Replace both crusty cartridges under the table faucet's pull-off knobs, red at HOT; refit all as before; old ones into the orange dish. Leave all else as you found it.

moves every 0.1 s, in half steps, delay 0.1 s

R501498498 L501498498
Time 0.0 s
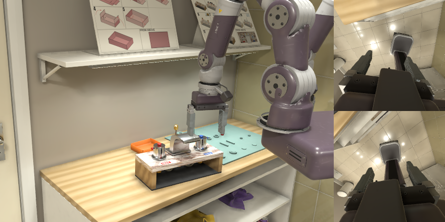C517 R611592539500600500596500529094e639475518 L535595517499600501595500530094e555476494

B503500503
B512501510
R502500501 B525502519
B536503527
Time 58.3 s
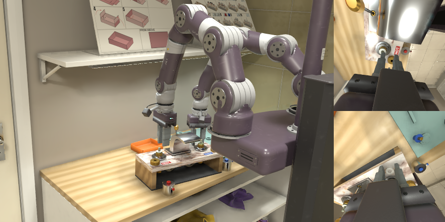C517 R541646618500600500598500520030e571530597 L502629575500600500553500415024e521511548

R503498490
R503498490
hold
hold
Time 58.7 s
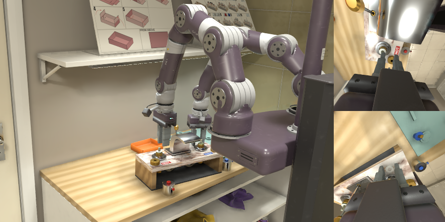C517 R541646616500600500598500520030e571529596 L502629575500600500553500415024e521511548

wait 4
R503500497500500500492
hold
R503500500
hold
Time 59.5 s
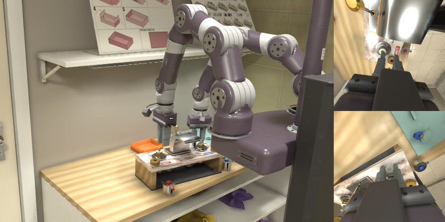C517 R541646616500600500598500520024e570529596 L502629575500600500553500415024e521511548

hold
hold
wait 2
R501494498 L512478508
R501486498 L526458519
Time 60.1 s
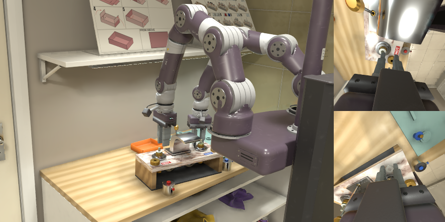C517 R541646616500600500598500520024e571529596 L502629575500600500553500415024e521511548

R503476500 L550452534
R504466501500498500500 L568456550
R511448509500490500500 L580472560
R522442521500480500500 L583488566
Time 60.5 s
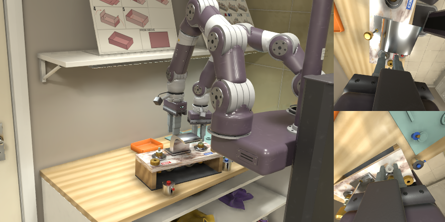C517 R541640616500600500598500521024e572526595 L514619584499600500553501415024e529505547

R540480545500476500500 L586498565
R556526566500476500500 L585506564498500499500
R564548576500478500500 L579526562
R565552574500478500500 L571546555
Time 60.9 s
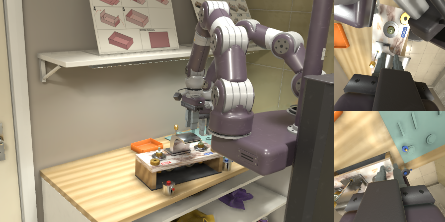C517 R551639628500600500592500538024e578522600 L532619598499600499553500415024e540507555

R553560558501478498500 L553552537
R539562538501480498500 L533546520
R520546517503488500500 L513528506
R505526504503496500500
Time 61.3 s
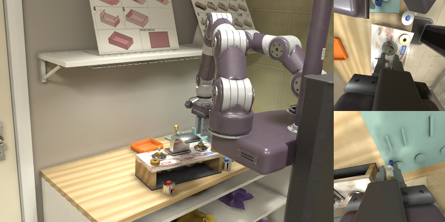C517 R561651639500600499586500552024e582533612 L542630606500600499553499415024e546517564

R500510497
R500502497
L501498498
hold
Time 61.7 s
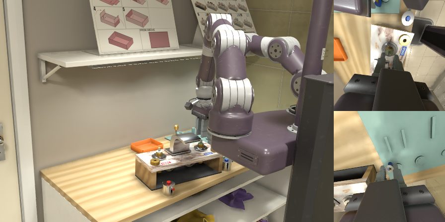C517 R561654639500600500585500552024e582536613 L542630606500600500553500415024e546517565

hold
hold
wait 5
R498498496
hold
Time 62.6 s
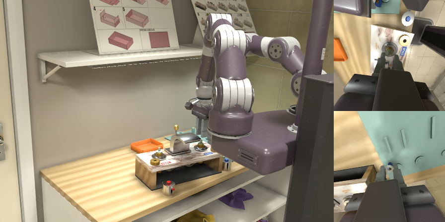C517 R561654639500600500585500552024e582536613 L542630606500600500553500415024e546517565

L498498496
hold
R500498500
R501498498 L501502498
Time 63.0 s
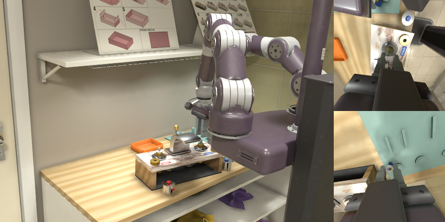C517 R561654639500600500585500552024e582536613 L542630606500600500553500415024e546517565

R509502487 L501518498
R517506477 L501534498
R511504483 L500536497502500501500
R504502493 L500530497
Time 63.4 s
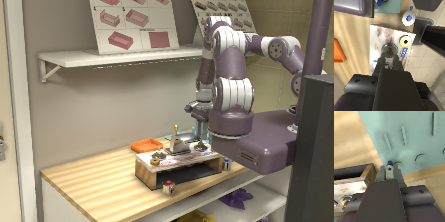C517 R563655637500600500585500552024e582535612 L542634606500600499553499415024e545520566

R501504496 L500516497
R501508498 L501504498
R500510500
R498510499
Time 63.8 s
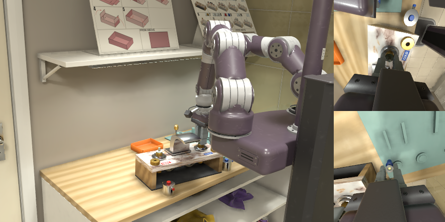C517 R563656636500600500585500552024e582536612 L542638606500600500553500415024e545523568

hold
L500500497
R501498498 L500500497500500500483
hold
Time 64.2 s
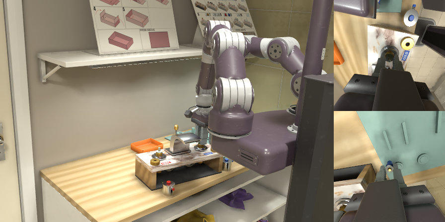C517 R563658636500600500585500552024e581538613 L542638606500600500553500415024e545523568

hold
hold
hold
L500502497501500498497
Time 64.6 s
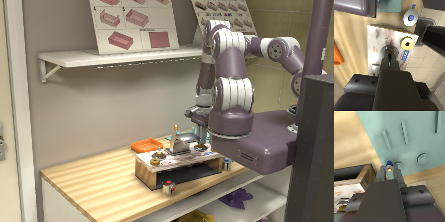C517 R563658636500600500585500552024e582538613 L542638606500600500553500415008e545523568

hold
hold
R501508498 L501492498
R501516498 L500482500502500501500
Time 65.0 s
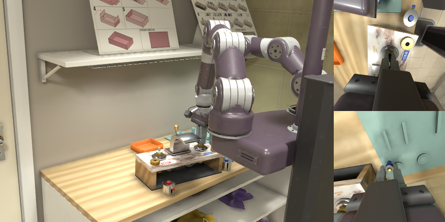C517 R563658636500600500585500552024e582538613 L542638606500600500553500415007e545523568

R500512497 L500464500503500503500
R500502497500500500504 L495452503506500502500
L474458525510500503500
L450476552515500507500
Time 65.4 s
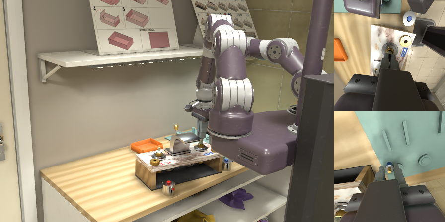C517 R563660636500600500585500552028e581540613 L541631607499600503553503415007e546518565

R500496500 L434506565515500507500
R500492500 L429526571518500507500
R500492497 L428534572520500507500
R501494496500500500479 L428534572520500507500
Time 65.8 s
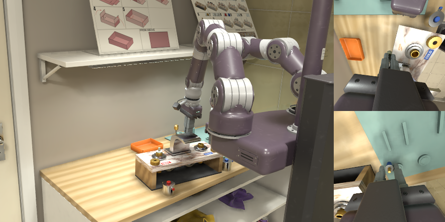C517 R563659637500600500585500552028e581539613 L527633622494599515552516416007e540522568

L426534571519500508500
L426534571519500508500
L428534572521500510500
R501496498 L426534574521500510500
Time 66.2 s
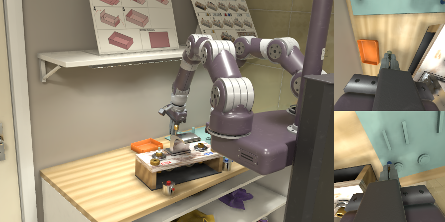C517 R563659636500600500585500552008e581539613 L510641638489596528551529419007e532536573

R501480498 L426534574519500508500
R500460497 L429532568520500507500
R500448497 L440526554518500507500
R500448497 L458518540513500506500
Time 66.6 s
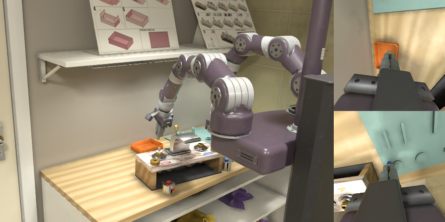C517 R563653636500600500585500552008e582535612 L495648654485591540549542424007e524554577

R501466498 L479508522
L495500506
hold
R501498498
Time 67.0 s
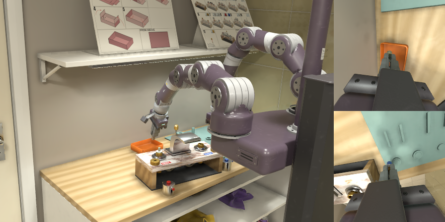C517 R563648636500600500585500552008e584529610 L491650658483589543548546425007e522563577

hold
L500498497
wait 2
R493482486 L504508498503500500500
R482462474 L507522498
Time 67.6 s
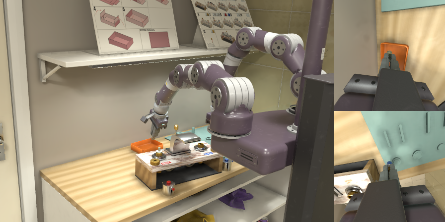C517 R563648636500600500585500552008e584529610 L491650658483588544548546426007e522563577

R470444458 L505532497
R461434443 L504538495
R456434434 L501530496
R452440430 L501520496
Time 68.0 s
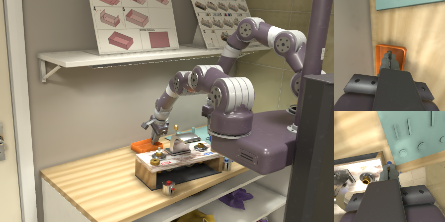C517 R556635626500600501585500552008e582520602 L491658658483588544548546426007e523570577

R449446427499498502500 L501510498
R449456427 L501502498500500500508
R457484440
R468508457
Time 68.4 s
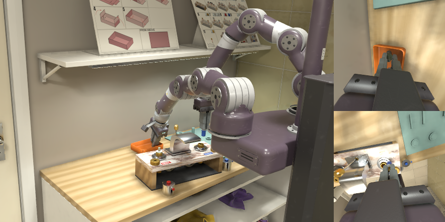C517 R545625611500600501585500553008e580512590 L491660658483588544548547426016e523573577

R483514477
R497510492 L503498497
R501504498 L505482488
L508462475497500500500
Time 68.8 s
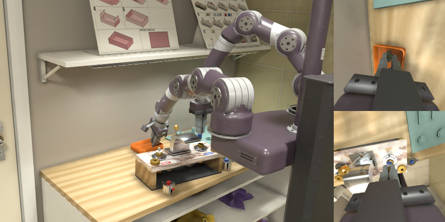C517 R541628607500600500585500553008e577514587 L491660658483588544548547426015e523573577

L509442452494500498500
R503498497 L508436428488498495500
L506444413484500494500
L504458403481500492500
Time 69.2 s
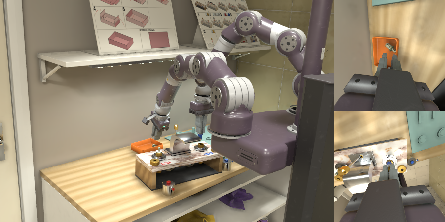C517 R542628607500600500585500553008e576514587 L493648646484591540549542424015e522554575

L503464400479500490500
L503464400478500492500
L503466400478500492500
L503466398478500492500
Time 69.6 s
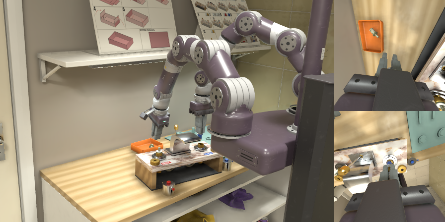C517 R541628607500600500585500553008e576514587 L493641625490596526551528419015e520536569

L503466398478500492500
L503464398478500492500
L505464399478500492500
L504466403480500493508
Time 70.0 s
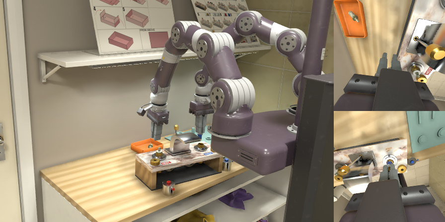C517 R541628607500600500585500553008e576514587 L494634603496599512552512416015e519524560

L503472419482500493500
L504480440487500494500
L503488469
L503494490
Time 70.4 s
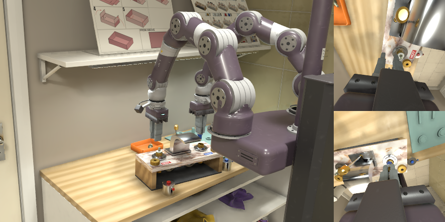C517 R541628607500600500585500553008e576514587 L494629588500600502553502415023e518517553

L503498497497500500500
hold
hold
hold
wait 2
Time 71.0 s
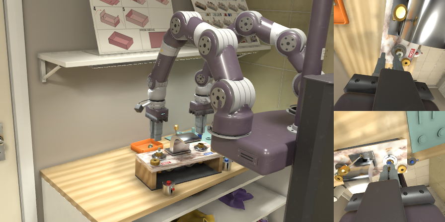C517 R541628607500600500585500553008e576514587 L494629587500600500553500415023e518516553

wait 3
L503498500
R504498498
hold
R503498500
hold
R503500497
R508504491
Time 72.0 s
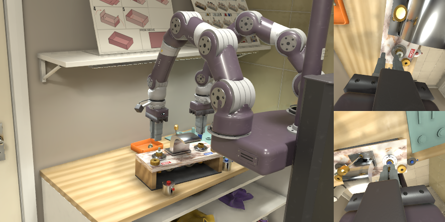C517 R542628607500600500585500553008e577514587 L494629588500600500553500415023e518516553

R512510486501502498500
R509514489
R505516494
R504514498
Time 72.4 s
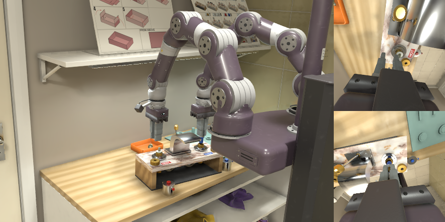C517 R543631605500600501585499552008e576515587 L494629587500600500553500415023e518516553

R503514500
hold
hold
hold
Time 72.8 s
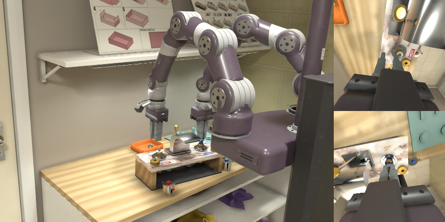C517 R543633605500600500585499552008e575517587 L494629588500600500553500415023e518516553

R501510498
R501522498
R503522500
R503516500
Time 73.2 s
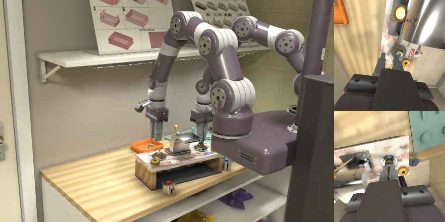C517 R543637605501600500585499552008e574519588 L494629587500600500553500415023e518516553

R501508498
hold
hold
hold
R504502498500500500509 L488498487
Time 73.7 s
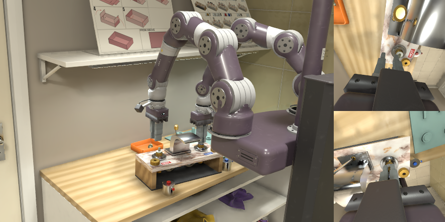C517 R543638605500600501585499552008e573520588 L494629587500600500553500415023e518516553

R504498498 L471498473
R504486498 L451498458
R497466497 L436498448
R485440490 L432498442
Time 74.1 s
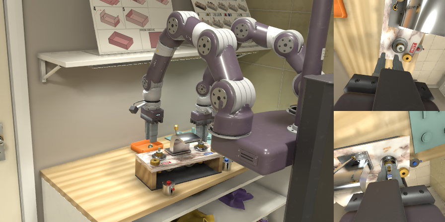C517 R543637605500600500585499552017e573520588 L488629582500600500553500415023e514516550

R468422478 L431498439
R449426464 L430498440
R432440453 L433498443
R421456448 L445498453
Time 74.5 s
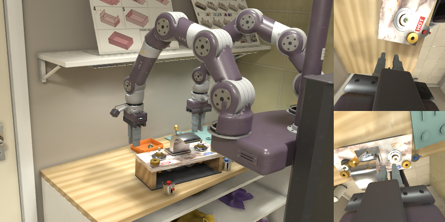C517 R536623601500600501585499552017e576512582 L472629570500600501553500415023e505517542

R415470446 L459498468
R415494446 L479498485
R418520446
R423542448
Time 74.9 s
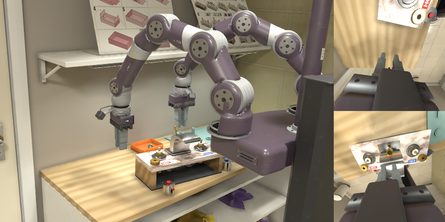C517 R517617590501600501585498552017e568515575 L463629562500600500553500415023e500519538

R431554452
R447552463
R465544476
R483526489 L504496498
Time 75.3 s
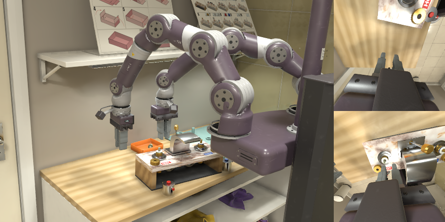C517 R502627580502600501585498552017e557530570 L463629562500600500553500415023e500518538

hold
hold
R504498501499500502500
R503500500
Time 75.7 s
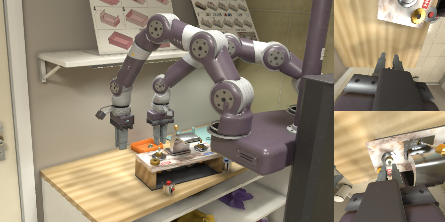C517 R500630579501600501585499552017e556534569 L463629562500600500553500415023e500518538

hold
hold
hold
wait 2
R502506501
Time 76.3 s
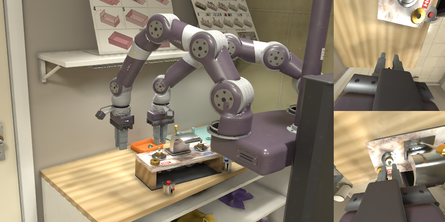C517 R499631579500600500585500552017e556534569 L463629562500600500553500415023e500518538

R502514504
R502524504
R503532503
R504530501
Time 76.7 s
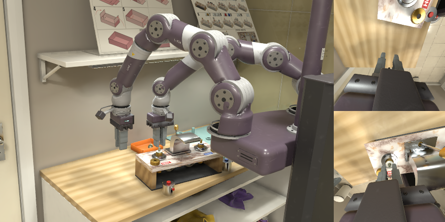C517 R499634579500600500585500552017e555537570 L463629562500600500553500415023e500518538

R504522501
R503510500
hold
hold
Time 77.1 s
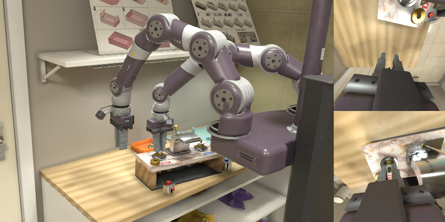C517 R499639580500600500585500552017e554540570 L463629562500600500553500415023e500518538

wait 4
R503500500
R503498500
R503496500
R503496500499498502513 L503498500
hold
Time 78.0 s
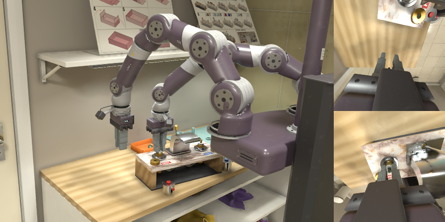C517 R499639580500600500585500552018e554540570 L463629562500600500553500415023e500518538

R504498498500500500500
hold
hold
R503500500
R503502500
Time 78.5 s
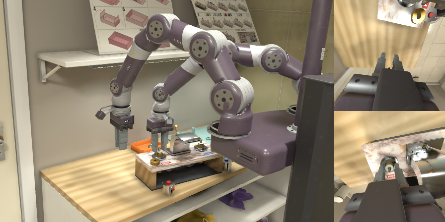C517 R499639579500600500585500553030e554540570 L463629562500600500553500415023e500518538

hold
hold
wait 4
R503500500
hold
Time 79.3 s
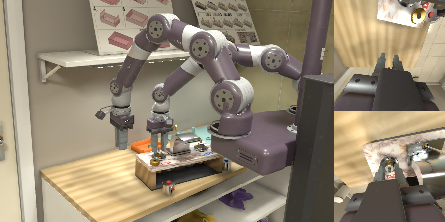C517 R499639580500600500585500553030e554540570 L463629562500600500553500415023e500518538

hold
hold
R503498500500500500492
hold
hold
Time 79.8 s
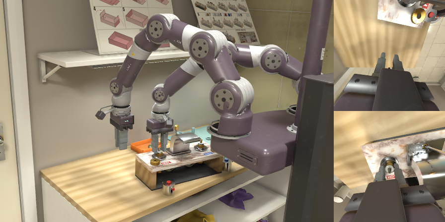C517 R499639580500600500585500553024e554540570 L463629562500600500553500415023e500518538

hold
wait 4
R504478498
R504456501
R511430509
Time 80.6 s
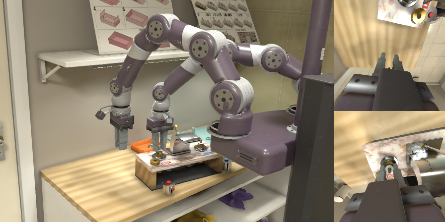C517 R499636580500600500585500553024e554539570 L463629562500600500553500415023e500518538

R518414518
R530414536
R542424552
R554446567
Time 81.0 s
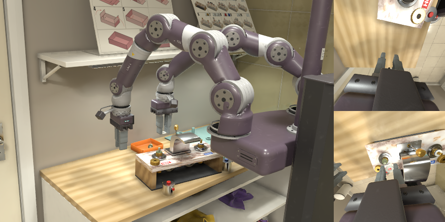C517 R504619585500600500585500553024e560526572 L463629562500600500553500415023e500518538

R561470576
R565490581
R565504581
R563524577
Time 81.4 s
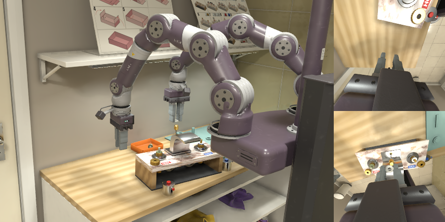C517 R516614602500600499585501553024e568517580 L463629562500600500553500415023e500518538

R558544571
R550566558
R541576548
R531566537
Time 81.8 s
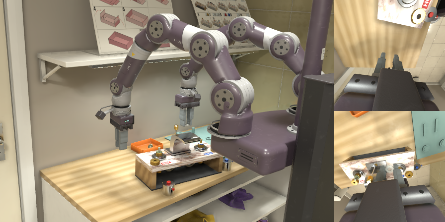C517 R528625616500600499585500553024e571520590 L463629562500600500553500415023e500518538

R525548526
R515526513
R506506502502500501500
hold
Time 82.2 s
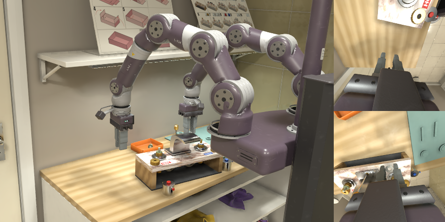C517 R531634621500600499585500553024e571526595 L463629562500600500553500415023e500518538

R503498500
B500499500
B501492503
B503479508
